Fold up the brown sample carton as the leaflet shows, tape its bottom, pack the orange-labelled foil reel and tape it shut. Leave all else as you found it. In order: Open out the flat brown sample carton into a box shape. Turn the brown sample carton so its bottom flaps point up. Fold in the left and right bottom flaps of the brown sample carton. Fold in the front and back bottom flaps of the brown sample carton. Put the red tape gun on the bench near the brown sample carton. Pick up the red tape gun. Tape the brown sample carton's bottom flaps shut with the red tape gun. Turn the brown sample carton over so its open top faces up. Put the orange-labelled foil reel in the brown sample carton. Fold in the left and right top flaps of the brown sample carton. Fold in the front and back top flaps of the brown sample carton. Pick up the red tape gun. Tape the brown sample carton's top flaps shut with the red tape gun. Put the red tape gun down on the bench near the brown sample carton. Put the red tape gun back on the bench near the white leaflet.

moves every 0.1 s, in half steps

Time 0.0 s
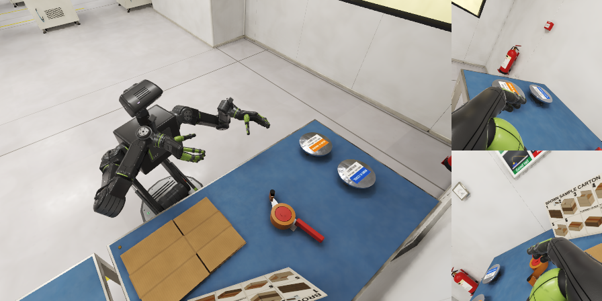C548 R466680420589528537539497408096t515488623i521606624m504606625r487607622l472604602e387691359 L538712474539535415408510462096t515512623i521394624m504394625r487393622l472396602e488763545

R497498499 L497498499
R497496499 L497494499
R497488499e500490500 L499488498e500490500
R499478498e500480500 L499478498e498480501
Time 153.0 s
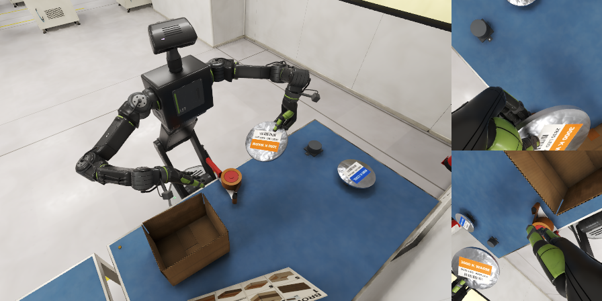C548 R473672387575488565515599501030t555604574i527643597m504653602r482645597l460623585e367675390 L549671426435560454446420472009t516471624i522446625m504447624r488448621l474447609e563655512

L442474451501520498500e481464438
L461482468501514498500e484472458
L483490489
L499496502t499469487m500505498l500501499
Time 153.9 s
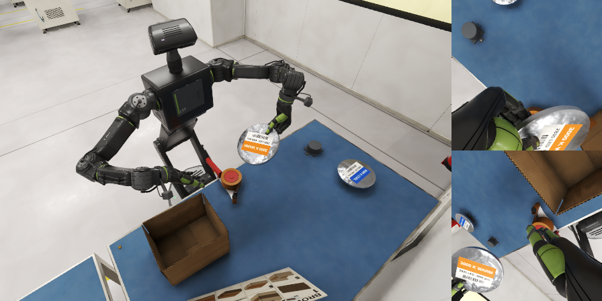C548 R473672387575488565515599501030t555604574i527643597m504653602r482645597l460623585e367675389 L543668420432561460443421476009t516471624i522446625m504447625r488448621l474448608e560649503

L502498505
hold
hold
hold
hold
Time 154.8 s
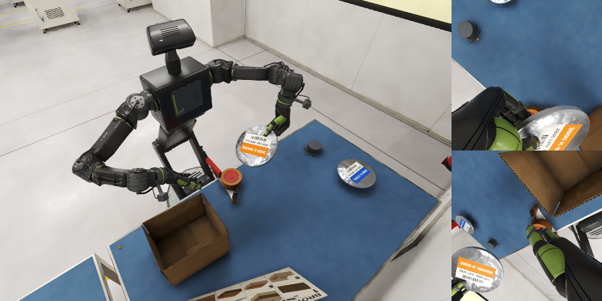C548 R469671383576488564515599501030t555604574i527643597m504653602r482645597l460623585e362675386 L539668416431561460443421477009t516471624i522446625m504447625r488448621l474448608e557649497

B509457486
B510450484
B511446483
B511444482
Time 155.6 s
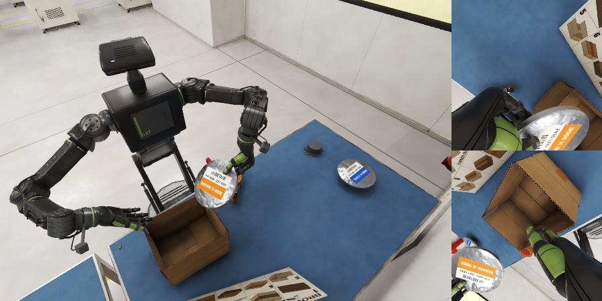C548 R428672347581488557515599500030t555604574i527643597m504653602r482645597l460623585e320675359 L501668372428562467441421482009t515471624i522446625m504447625r488448620l474448608e526649450

B509458486
B507465489
B505475492
B503486496
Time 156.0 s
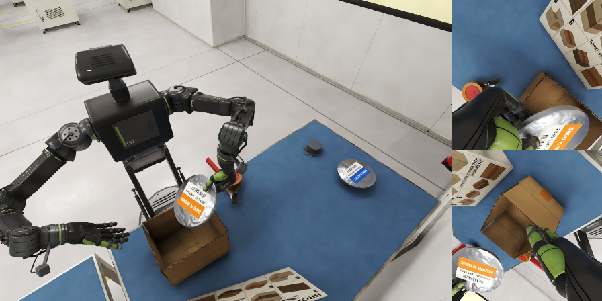C548 R409672332584488553515599499030t555604574i527643597m504653602r482645597l460623585e306675351 L483668355427562471440422485009t515471624i522446625m504447625r488448620l474448608e514649435

hold
Lr501504498l499500500
hold
hold
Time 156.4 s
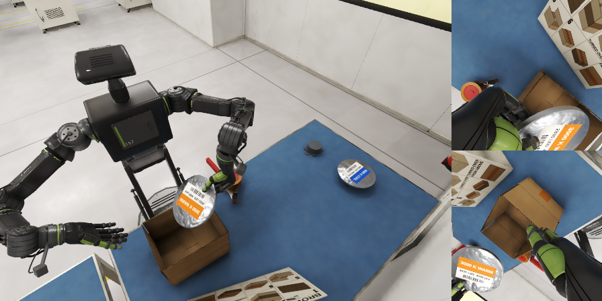C548 R410671332584488553515599499030t555604574i527643597m504653602r482645597l460623585e305675350 L484668355427561470440421485009t515471624i522446625m504447625r488448620l473447608e513649434

hold
hold
hold
hold
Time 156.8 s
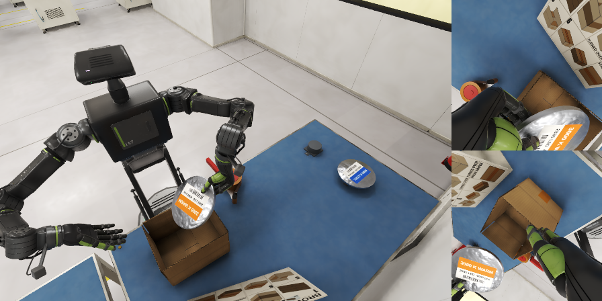C548 R408672331584488553515599499030t555604574i527643597m504653602r482645597l460623585e304675350 L482668354427562470440421485009t515471624i522446625m504447625r488448620l473447608e513649434

hold
L479500493500502489500l501501500
L452504481498506476500
L428508470499508468500
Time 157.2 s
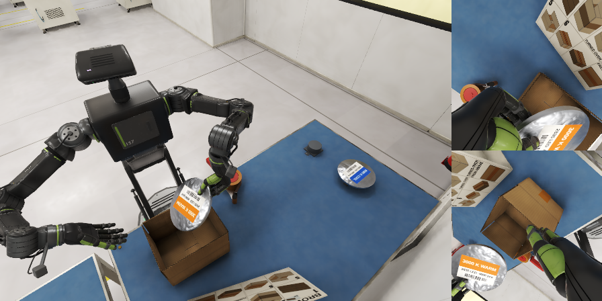C548 R409672332584488553515599499030t555604574i527643597m504653602r482645597l460623585e304675350 L478669352432567472433427487009t515471624i522446625m504447625r488448620l473448609e510647430

L415516464498508463500e453462441
L420534468497506467500e455466448
L438554476496504475500e464492458
L462572487498502487500e478522467
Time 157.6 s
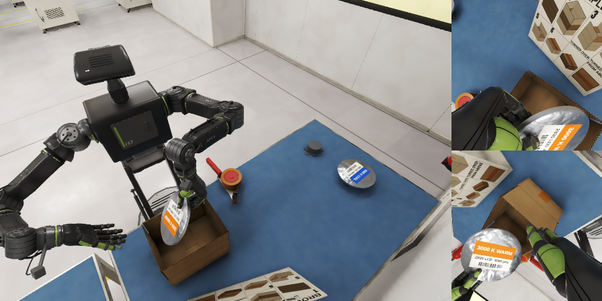C548 R408672331584488553515599499030t555604574i527643597m504653602r482645597l460623585e304675350 L462677344449582474417445491009t515471624i522446625m504447625r488448620l474448609e501642419

L480584495e492538480
L490586499
L492584499
L492578499
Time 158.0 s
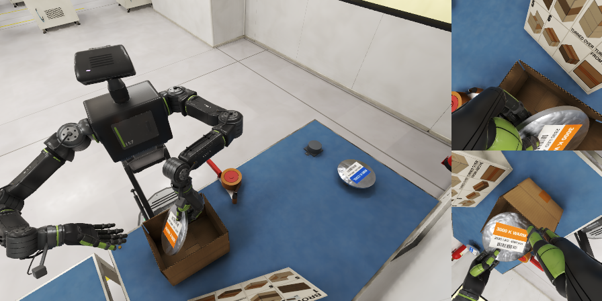C548 R409672332584488553515599499030t555604574i527643597m504653602r482645597l460623585e305675350 L459697343450583474416447491009t515471624i522446625m504447625r488448620l474448609e501651417

L492578499
L494578500
L494580500
L494572500
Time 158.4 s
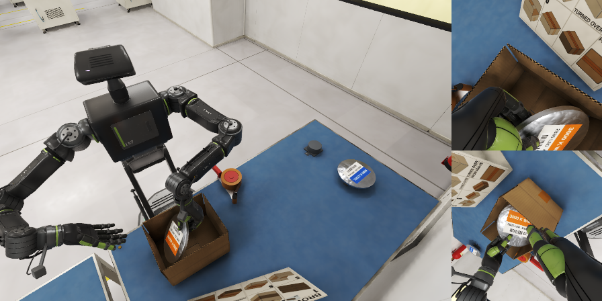C548 R408672332584488553515599499030t555604574i527643597m504653602r482645597l460623585e305675350 L457715342450583474416447491009t515471624i522446625m504447625r488448620l474448609e500661416

L494564500
L492548499
L490534499
L490524499
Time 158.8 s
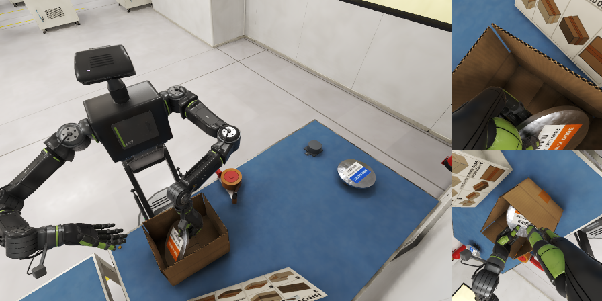C548 R409672332584488553515599499030t555604574i527643597m504653602r482645597l460623585e305675350 L455726341450583474416447491009t515471624i522446625m504447625r488448620l474448609e498668415

L491516501
L495508502
hold
hold
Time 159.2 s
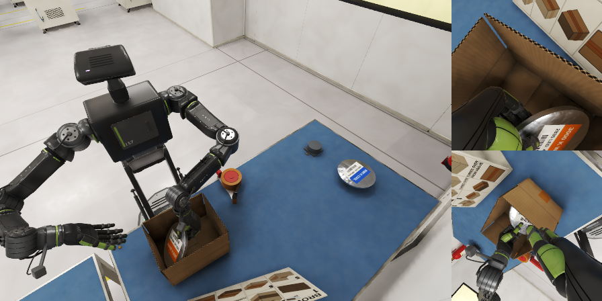C548 R409672332584488553515599499030t555604574i527643597m504653602r482645597l460623585e305675350 L454729341451583474416447491009t515471624i522446625m504447625r488448620l474448609e497669414

hold
L508504503t499484495i499509496m500502499r500502499
L515510505t500501500i500501500m500501500r500501500
L519514507t500502500i500498500m500498500r500498500l500498500
L521518507t500503500i500495500m500495500r500496500l500496500
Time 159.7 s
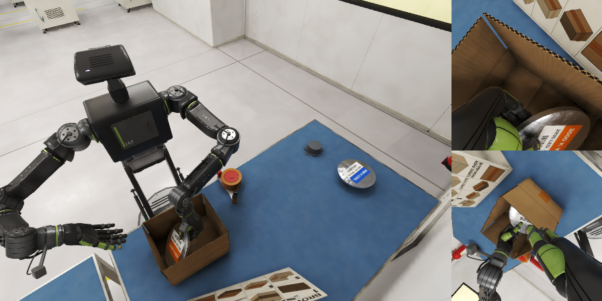C548 R409672332584488553515599499030t555604574i527643597m504653602r482645597l460623585e305675350 L456732341450583474416447491013t516474625i522446625m504447625r488448620l474448609e499671415

L523520506t500504499i500489500m500492500r500493500l499490500
L523520506t499502500i500489500m500490500r500491501
L523522508t499497500i499491500m500493500r500492501l500492500
L523526508t500495500r500494501l500494501
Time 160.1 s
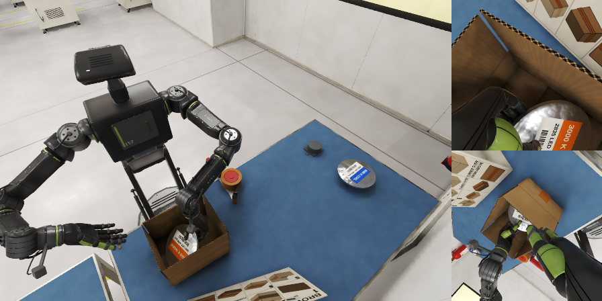C548 R409672332584488553515599499030t555604574i527643597m504653602r482645597l460623585e305675350 L461737342450583474416447491026t515476625i522433625m504436625r488438621l473438609e500673418

L522530504
L520534503l499497500
L520536505t500499500i499502500
L518536504
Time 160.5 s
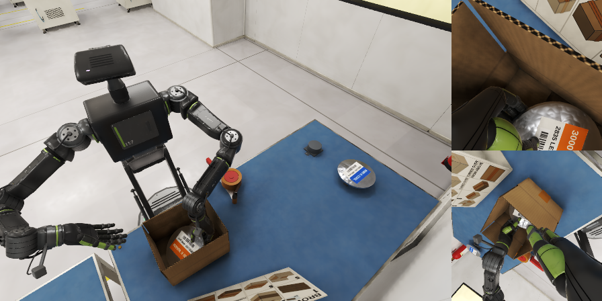C548 R409672332584488553515599499030t555604574i527643597m504653602r482645597l460623585e305675350 L466745342450583474416447491023t515472624i521432625m504435625r488435622l473433609e501677420

L513534505i500503500e497512501
L509530503t500496499i501501499r500504500l500504500e496508499
L505526504t501491498i501504499m500502500
L502520505t501488497i500506498m500502499
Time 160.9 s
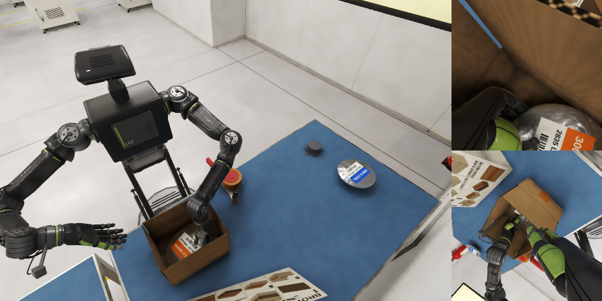C548 R409672332584488553515599499030t555604574i527643597m504653602r482645597l460623585e305675350 L468752342450583474416447491024t515472624i521430625m504435625r488436622l472436609e500680420

L503512503t501486497i500509498m501503499
Lt500485496
Li500510498
Li500509498m500503499
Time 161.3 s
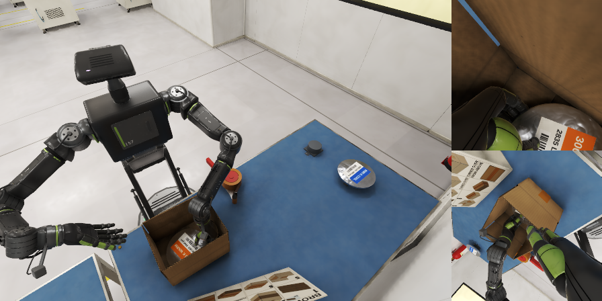C548 R409672332584488553515599499030t555604574i527643597m504653602r482645597l460623585e305675350 L468753342449582474417445492024t516472624i521430626m504436625r488436622l472437609e501681421

Lt500489497i500507498m500502499
L504500506t500496500i500502500m500501500r500501500
L506496508t500501500i500499500m500499500r500499500l500499500
L506480508t500503500i500496500m500496500r500496500l500496500
L504462508t500503500m500496500r500496500
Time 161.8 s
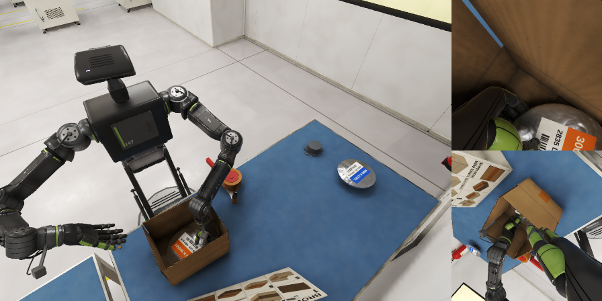C548 R409672332584488553515599499030t555604574i527643597m504653602r482645597l460623585e305675350 L469752343450582474416446491028t516474624i521428626m504435625r488435623l473435609e501680421

L499446508l500497500
L497438508i500499500
L498432506t500501500
L497432508i500501500e509462499
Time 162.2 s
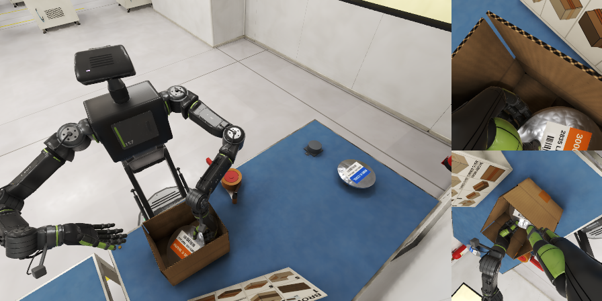C548 R409672332584488553515599499030t555604574i527643597m504653602r482645597l460623585e305675350 L469741344451583474416447491032t516476625i521426626m504431626r488433623l473433609e504674422

L494422504i500503500
L494414504t500501500m500499500r500499500l500499500
L492406504r500496499l500495500
L490400505t499500500i500501500
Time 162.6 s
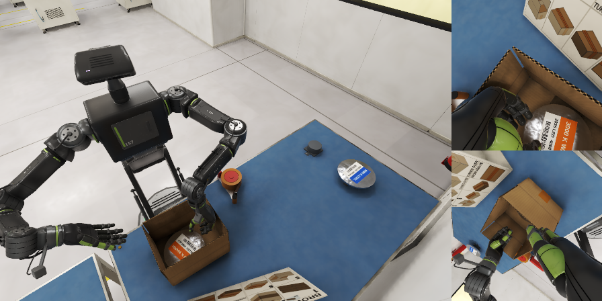C548 R409672332584488553515599499030t555604574i527643597m504653602r482645597l460623585e305675350 L467721345451583474416447491032t516477625i521429626m504431626r488431622l473431609e505665422

L492398506499502502500m500499500l500496500e503448499
L499402510495500507500e507450509
L517414525486498521500
L534434542479498535500
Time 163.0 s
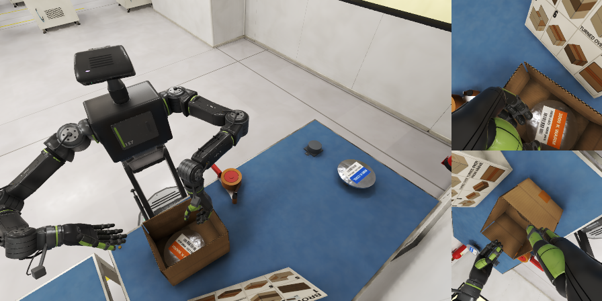C548 R408672331584488553515599499030t555604574i527643597m504653602r482645597l460623585e305675350 L467700347445578470420441493032t515477625i521429626m504430626r488429622l473427609e509656427

L546448550477498543500
L546456550473498546500r500501500
L545458548473498546500
L543460547474498544500
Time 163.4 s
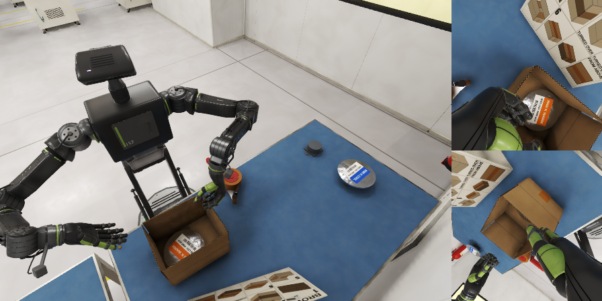C548 R409672332584488553515599499030t555604574i527643597m504653602r482645597l460623585e305675350 L476689357424548456444418506032t515477625i521429626m504430626r488429622l473427609e520662450

L541460546474498544500
L541462546474498544500
L537466540476498538500
L529472531481498529500
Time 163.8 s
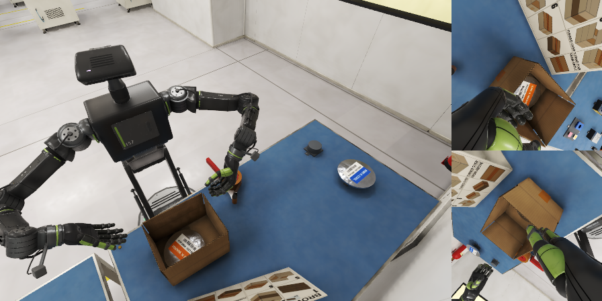C548 R409672332584488553515599499030t555604574i527643597m504653602r482645597l460623585e305675350 L484679366416514448471407523032t515477625i521429626m504430626r488430622l473427609e522668471

L515482518490498518500
Le499498508
hold
hold
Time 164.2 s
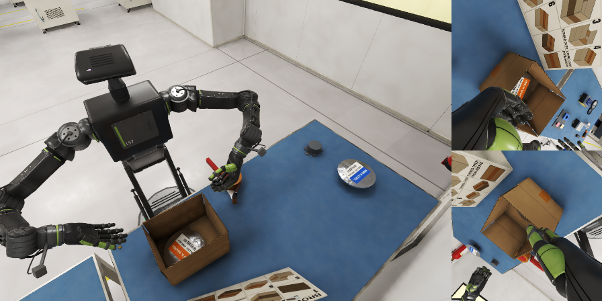C548 R409672332584488553515599499030t555604574i527643597m504653602r482645597l460623585e305675350 L486677368415505447478406527032t515477625i521429626m504430626r488430622l473427609e521668475

L499500502
hold
Lt504498500i500496500m500499500
Lt528486498i501477500m500488503r499494501l499499500
Lt547466486i503455492m499458501r499483502l497490500
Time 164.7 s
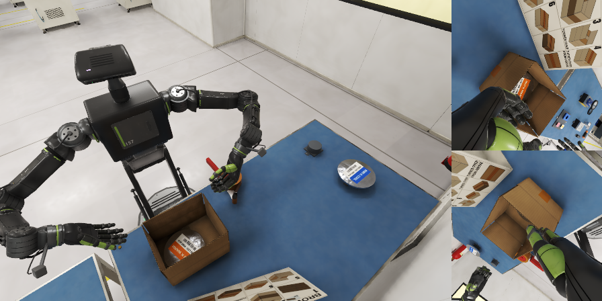C548 R409672332584488553515599499030t555604574i527643597m504653602r482645597l460623585e305675350 L486677368415505447478406527034t522474625i521423626m504427626r488429622l473427609e521668475

Lt548447469i505438475m500439492r497450494l492473494
Lt522439457i504452475m500438479r496438480l490463486
Lt497449460i502477484r496448476l492465481
Lt490472477i501492492r498474482l495476482
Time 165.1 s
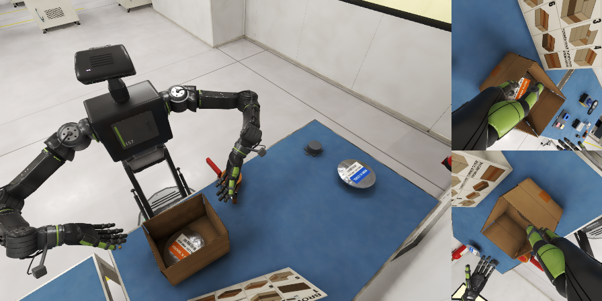C548 R409672332584488553515599499030t555604574i527643597m504653602r482645597l460623585e305675350 L486677368415505447478406527040t571417590i526363604m504362616r484373612l464396601e521668475

Lt493489490i501495495m500490491r499490491
Lt493495498m500493493r500496496l499494494
R506510500496500501500 L497506501
R518528498485502501500 L494522500t495498501i500499498
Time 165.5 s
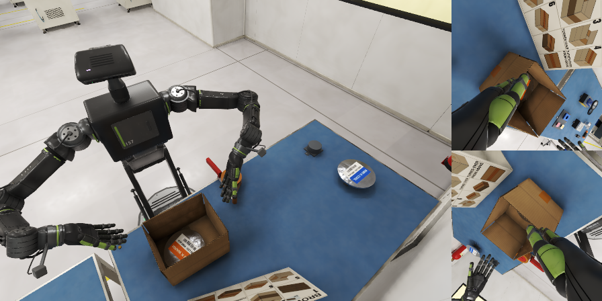C548 R409672332584488553515599498030t555604574i527643597m504653602r482645597l460623585e305675350 L486677368415505447478406527030t559397574i527356597m504348603r482355598l461378586e521668475

R531548496477504500500 L491540497i500498498r500499498
R542564494470506500500 L487550495t500500501
R548570496470506502500 L483552494t501500500r500499499
R551564501471506503500 L478548490r500501501
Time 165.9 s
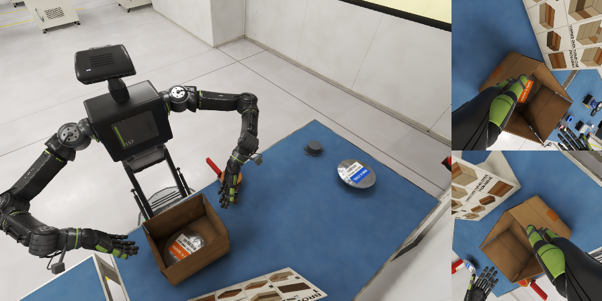C548 R418686330585500552514596477030t555604574i527643597m504653602r482645597l460623585e308680349 L484688366415505447478406527031t557397575i527355595m504347602r482354596l461377585e521672475

R549548511480504502500 L467536484i500501501
R547526523491502501500 L459518479t499499500r500501501
R542510525 L457508477e501502468
R534504523 L460502480i500501501
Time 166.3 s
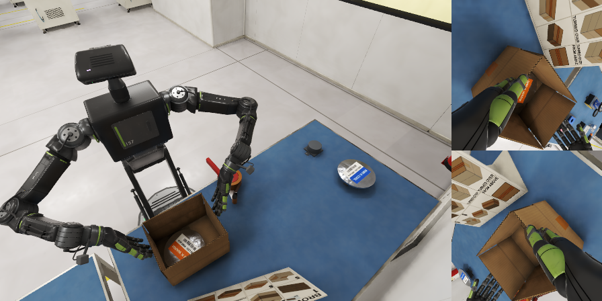C548 R428694333586505550513594468030t555604574i527643597m504653602r482645597l460623585e314684347 L477694362415505447478406527030t557396574i527356596m504347602r483355598l461377585e520674470

R524502517 L472502488t497499500
Rm500499502 L485500495t497499500m501501501
R505498504501500498500 Lt501500500m500502503
R501500503 Lt501501500
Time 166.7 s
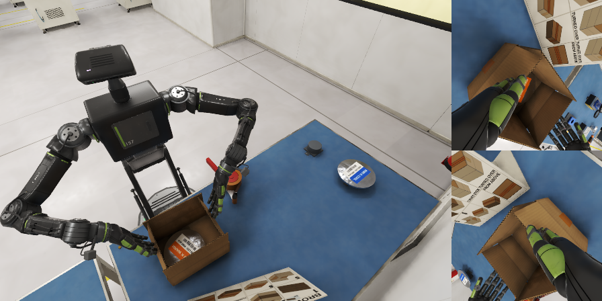C548 R432694335587506550512594467031t555604574i527643597m504655601r482645597l460623585e317684346 L473694360416506447477406526030t554396574i527357597m505345600r483355597l461377585e520674467

R501500503 Lm500503504
Rm500499501 Lt501500500
R510504508 L487504493t498499500
R524512517m500499501 L471512486t499499500
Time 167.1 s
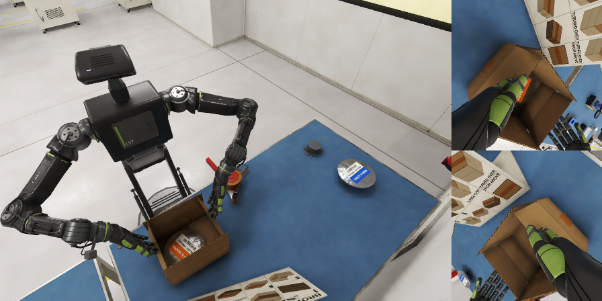C548 R433694336587507549512594467030t555604574i527643597m504654601r482645597l460623585e317685346 L472694360416507447476406526031t557397574i527357597m504345601r483355597l461377585e520674466

R536526523m501498502 L460524480t502500500
R541542527 L455540476t500499500m500503503
R538554524 L459552477t501500500m499503503
R528562518 L467560484t498499500
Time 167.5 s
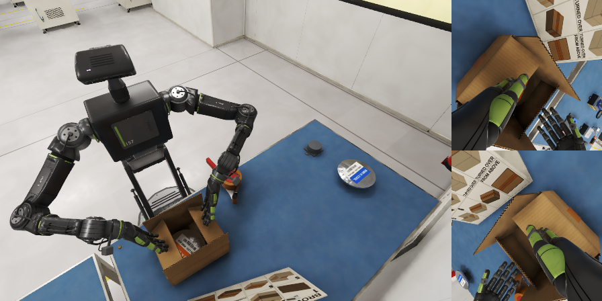C548 R440702340587506550512594467029t555604574i527643597m504652604r482645597l460623585e323689346 L464702355415507447476406526030t557396574i527357597m505346601r483355597l461377585e519679460

R519564513e511526510 L476562490t501500500
R513562511e507524511 L481562493
R507548509 L487548495
R502526505m499501499 L496526501t498500500m500498498
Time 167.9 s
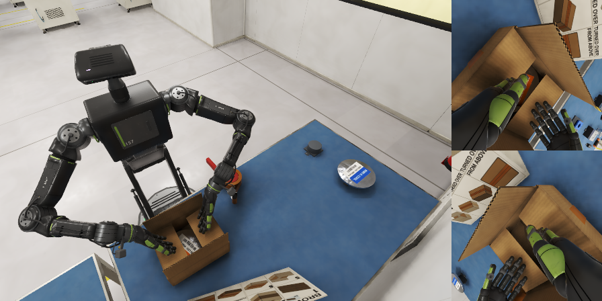C548 R444714342587506550513594468029t555604574i527643597m505652604r483644599l460623585e325694347 L461714353415506447477406527029t558397574i527357597m504349604r484356599l461377585e517684458

R494492500m499502498 L504490506r498499498
R483456494 L513456511
R475428487m499503497 L524428517r498498497
R471412486r499501499 L527412520m499497497
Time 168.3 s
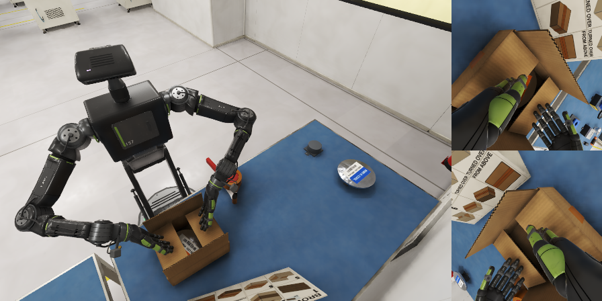C548 R441706341587505550513594468030t555604574i527643597m505653603r482645598l460623585e323691346 L463706354415505447478406526029t555396574i527357597m505348604r482355597l461377585e518681460

R469406485m499502497 L529406521t500499500r500499500
R468404482m499500500 L531406519m500499499r501500501e512456515
R470412483m500499501r501500500 L529414519m500501501
R475428487 L524428517r500501500
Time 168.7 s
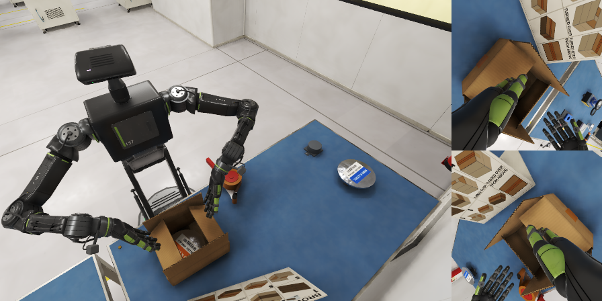C548 R435687337587505550513594468030t555604574i527643597m504654601r482645597l460623585e319682344 L470687358415505447478406526029t556396574i527357597m504346602r482355597l461377585e521672464

R482452491 L517452512t501501500r500501500
R491476497 L507478505
R497494501 L499494502t500500501
hold
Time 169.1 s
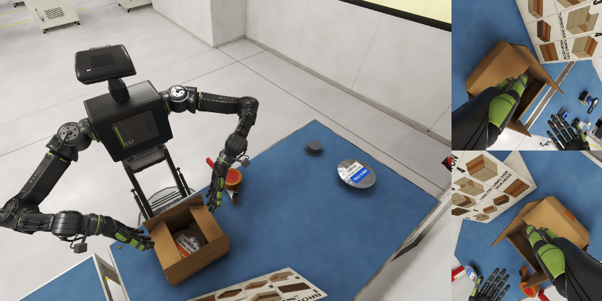C548 R432680335587505550513594468030t555604574i527643597m504653602r483645597l460623585e319680344 L472680360415505447478406526030t556396574i527357597m504347602r482356597l461377585e521670465

Lr500499500
hold
hold
R499500502
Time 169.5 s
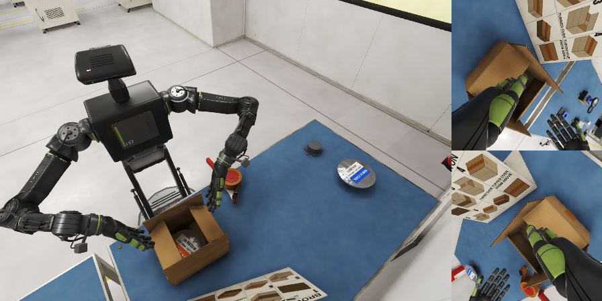C548 R432680336586505550513594468030t555604574i527643597m504653602r483645597l460623585e319680344 L472680360415505447478406527029t555396575i527357597m504347602r482355597l461377585e521670465

L497500501
hold
R499498502 L497498501
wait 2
Rt514492503i499498502m500499501
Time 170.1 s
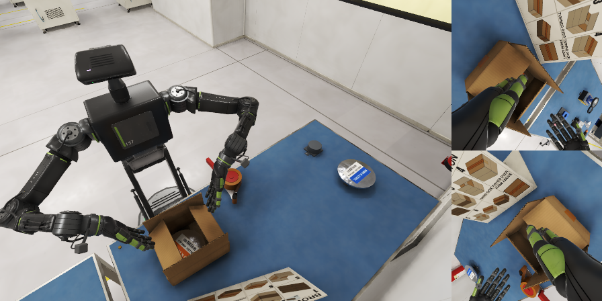C548 R432681336586505550513594468030t555604574i527643597m504653602r483645597l460623585e319680344 L472680360415505447478406527029t555396575i527357597m504347602r482355597l461377585e521670465

Rt529464517i497494506m500494504r501498502l501500500
Rt523430533i495490508m500488505r502496503l503501500 L499498502
Rt489403538i495490507m500482504r504490506l506502499
Rt444397521i497492505m500484502r504491504l508502499
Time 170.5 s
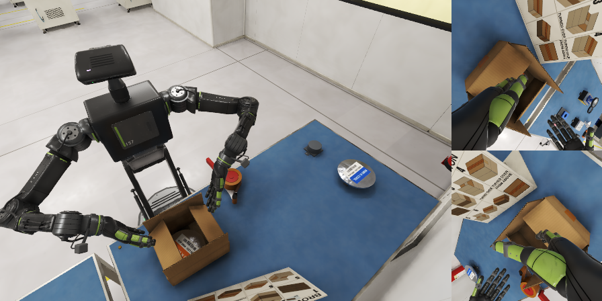C548 R432681336586505550513594468081t581541606i522634604m504640608r485640601l463624584e319680344 L472680360415505447478406527029t555396575i527357597m504347602r482355597l461377585e521670465

Rt437424501l506501499
Rt456459491r501496501
R499498502t481483490r500497501
Rt497494495
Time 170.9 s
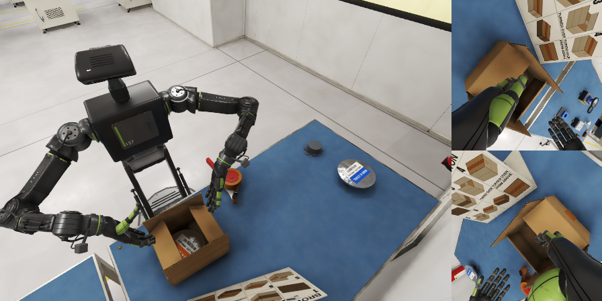C548 R432681336586505550513594468096t519466610i521630607m504631609r488632604l469625584e319680344 L472680360415505447478406527029t555396575i527357597m504347602r482355597l461377585e521670465

Rt495498497
R500500500494494498500t497499499 L495498507499506497500
R503504497483482494500 L488498517493516489500
R509508493471470492500 L480500527490526481500
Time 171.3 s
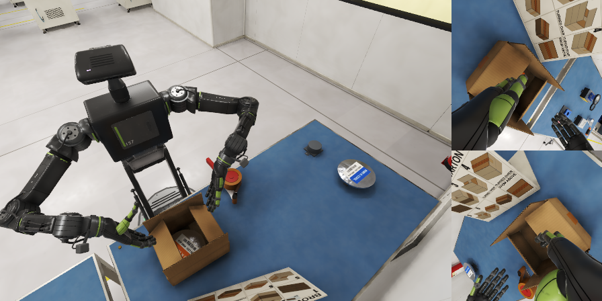C548 R433681335583506555517592463096t515464607i521630607m504631609r487631604l469625583e320681343 L471681361413507452476408530029t555396575i527357597m504347602r482355597l461377585e521670465

R512510489463460489500 L475502536488536475500
R512512489460456488500 L475502540485540471500
R512512489458454487500 L475502542485542471500
R512512491456454487500 L476504545485542471500
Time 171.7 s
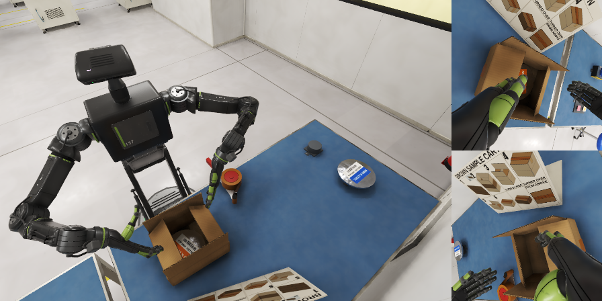C548 R435685333563519575539576448096t515463607i521630607m504631609r487631604l469625583e328683341 L465682370405522477469417547029t555396575i527357597m504347602r482355597l461377585e521670465

R513510492456454487500 L478506543485542471500
R515510493456454487500e546494489 L482506545485542471500
R515512495456454487500e546494491 L482508545485544471500
R516514497456454487500e548494491 L482510545485544471500
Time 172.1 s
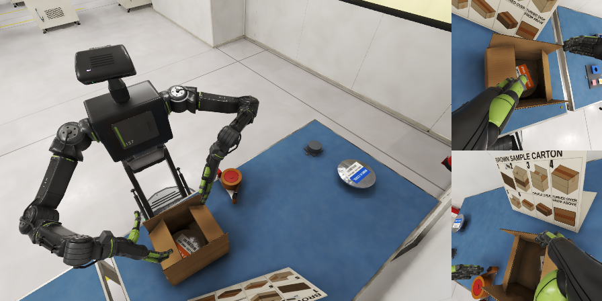C548 R437688331541538583562555444096t515463607i521630607m504631609r487631604l469625583e338683339 L462684379408539500470429563029t555396575i527357597m504347602r482355597l461377585e521669465

R518516498456454487500e547492493 L485510543485544469500
R519516500456454487500 L485510542485544469500
R520516503456454487500 L484514539483544469500
R521520505456454487500 L485516537483546469500
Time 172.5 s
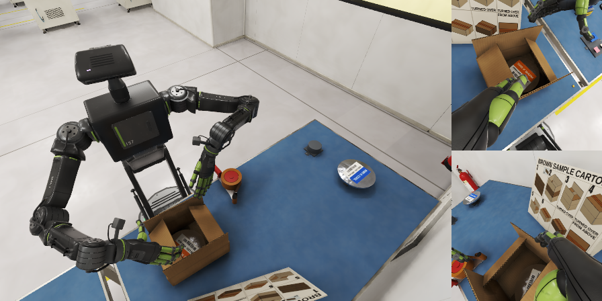C548 R441693331517562577585530457096t515463607i521630607m504631609r487631604l469625583e348681338 L459688389424561523479443579029t555396575i527357597m504347602r482355597l461377585e521668464

R525522507458454487500 L486516535483546469500
R528526510456454487500 L482518534483546469500
R531530515456454487500 L480520533483548469500e500490483
R532532518456454487500 L481520531482550466500
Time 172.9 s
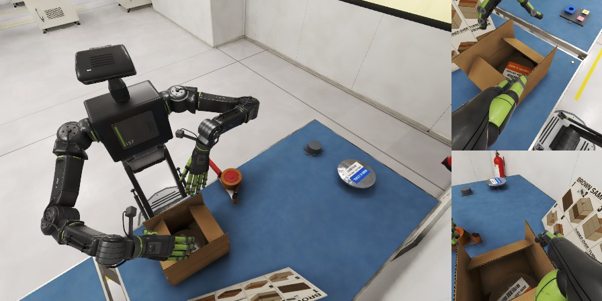C548 R446699331501583556598511483096t515463607i521630607m504631609r487631604l469625583e358681338 L457693397452580537497457590029t555396575i527357597m504347602r482355597l461377585e521666461

R534532518458454485500 L482518528482550466500
R534534518458454485500 L483518524483550464500
R533534516456454487500 L485516520481550464500
R530540517458456487500 L484518516482548468500
